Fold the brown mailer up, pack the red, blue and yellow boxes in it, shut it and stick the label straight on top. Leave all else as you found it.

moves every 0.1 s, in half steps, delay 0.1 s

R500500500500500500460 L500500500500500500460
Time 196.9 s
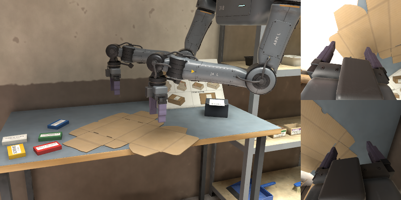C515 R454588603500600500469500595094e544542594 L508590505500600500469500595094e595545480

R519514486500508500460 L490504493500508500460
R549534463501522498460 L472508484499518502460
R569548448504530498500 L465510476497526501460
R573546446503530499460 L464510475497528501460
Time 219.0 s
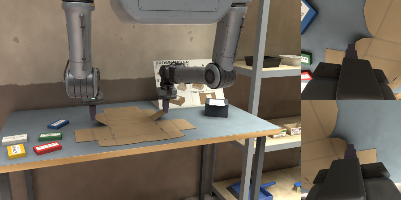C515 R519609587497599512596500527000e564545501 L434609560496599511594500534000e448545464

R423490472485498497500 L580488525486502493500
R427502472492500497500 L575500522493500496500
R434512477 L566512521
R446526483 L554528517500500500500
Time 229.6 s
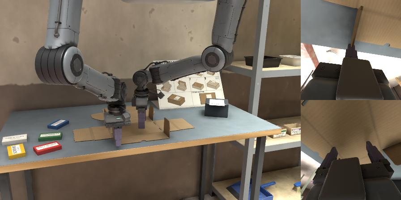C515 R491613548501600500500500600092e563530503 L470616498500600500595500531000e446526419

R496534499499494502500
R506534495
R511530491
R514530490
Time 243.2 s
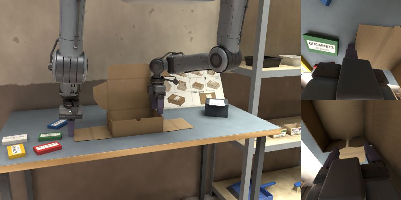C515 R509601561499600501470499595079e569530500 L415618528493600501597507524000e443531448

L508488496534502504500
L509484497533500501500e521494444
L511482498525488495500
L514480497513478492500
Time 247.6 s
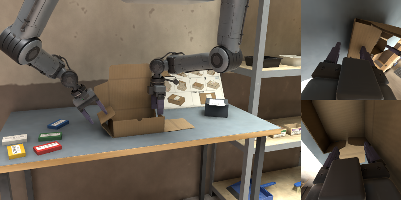C515 R509601561499600502470498595079e570530500 L447601538552584516580446526063e404516458

L524506504
hold
hold
hold
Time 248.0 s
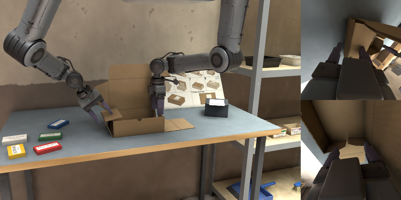C515 R509601561499600502470498595079e570530500 L452602539554583517579444525057e407518459

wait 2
L505504496
L513504499499500502492
L525504502497500508500
L534504506493500517490
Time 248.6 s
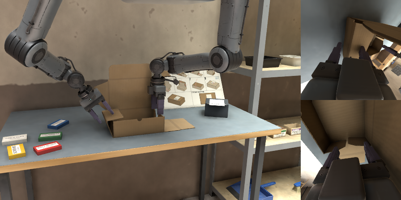C515 R509601561499600502470498595079e570530500 L454602540553583517579444525057e408518459

L533506505492500526500
L525508502490500532503
L516512498488500535500
L509516497488502535507
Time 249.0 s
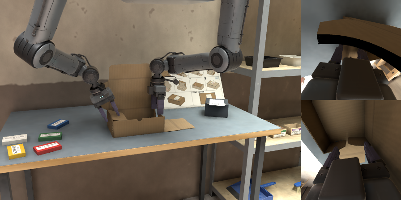C515 R509601561499600502470498595079e570530500 L460603542535593511589463528047e412520464

L505518496490500537500
L502518497492500536500
L499514497500500529495
L496512499505498521500
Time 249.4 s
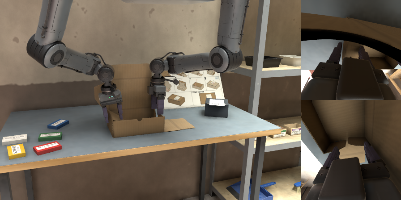C515 R509601561499600502470498595079e570530500 L461606543510599506595489529054e418521472

L493514500508498517500
L492514502510500517500
L489518505522500515488
L486524507530500513476
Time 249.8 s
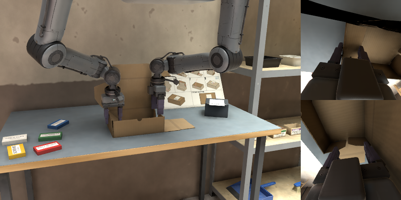C515 R509601561499600502470498595079e570530500 L460609544496599514595499530043e418521472

L485524504534500511500
L488520507535500509490
L488514504532500510490
L489508505529500510500e479482517
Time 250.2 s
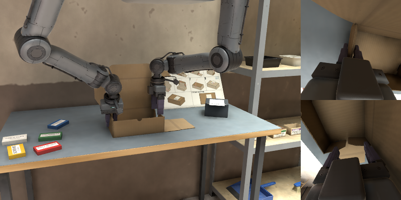C515 R509601561499600502470498595079e570530500 L456612546489592537595500530021e409517469

L490506500520500506495
L491506499
hold
L493506500501498503500
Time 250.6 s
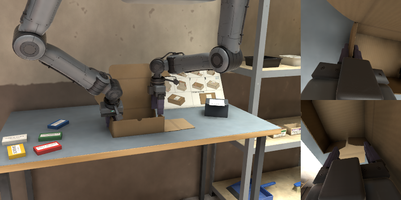C515 R509601561499600502470498595079e570530500 L456612546486587548596499529018e406514471

hold
L494504498501500503496
L494504498499500502490
hold
